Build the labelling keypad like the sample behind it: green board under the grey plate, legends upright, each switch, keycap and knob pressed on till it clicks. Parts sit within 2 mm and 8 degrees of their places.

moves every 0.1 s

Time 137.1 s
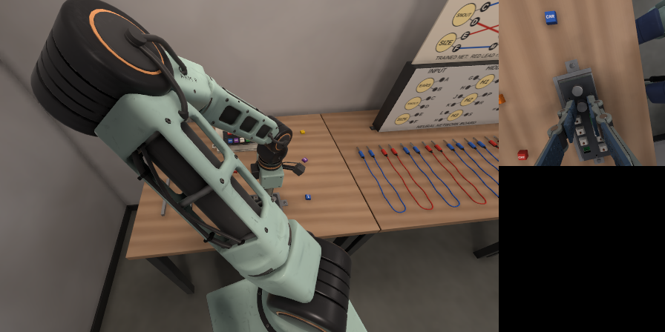C551 R513655343500600500511500401022e466527298

R500486500
R500485500
R500489500
R500494500
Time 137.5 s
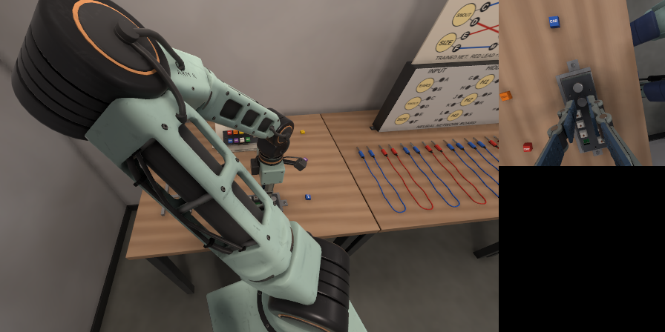C551 R514650343500600501511501401023e467524293

hold
hold
hold
B504495500
B510487500
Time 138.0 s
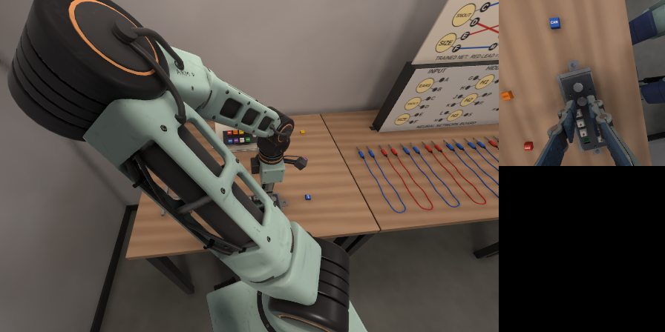C551 R514649343500600501511501401022e467524294

B516479500
B520474500
B520473500
B518475500
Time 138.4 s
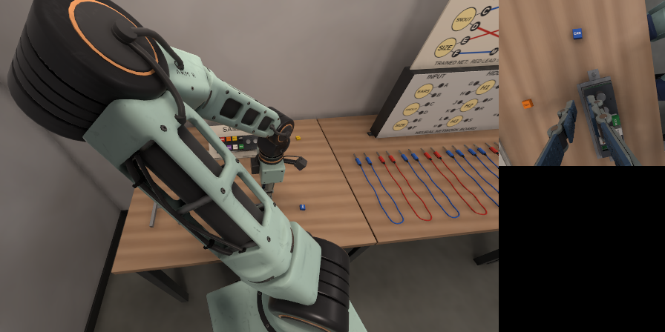C551 R514649343500600500511500401022e467524293

B513483499
B506492500
hold
hold
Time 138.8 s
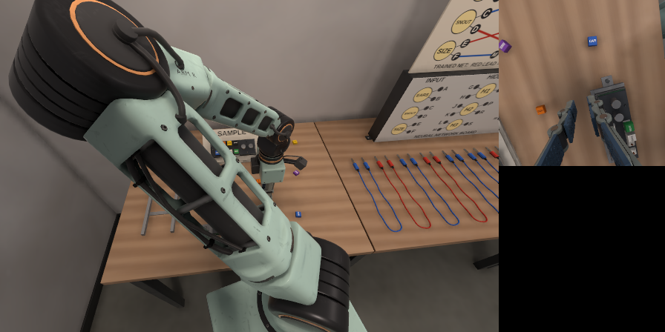C551 R513649343500600500511500401022e467524293

hold
hold
R499495502500499500507
R496489506500498500500
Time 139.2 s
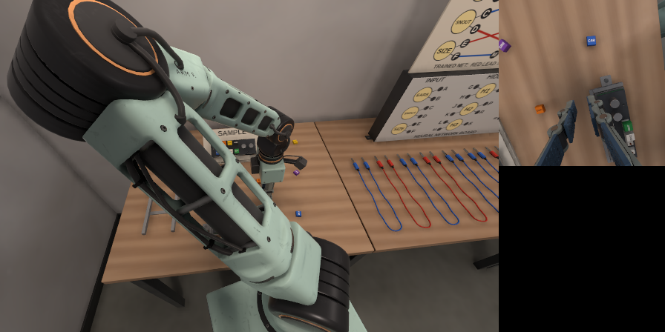C551 R513648344500600500511500401023e467524292

R489479520500495500500
R481472536500491500500
R473475551500486500500e494509510
R468484561501483499500e492516523
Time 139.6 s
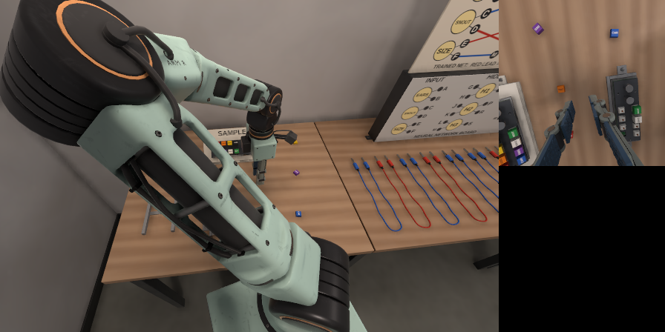C551 R505638358500600500525500403029e465525293

R465493566501482499500e493521532
R464498566501482500500e496524537
R464500567501482501500e499527539
R463500568501482501500e503529541
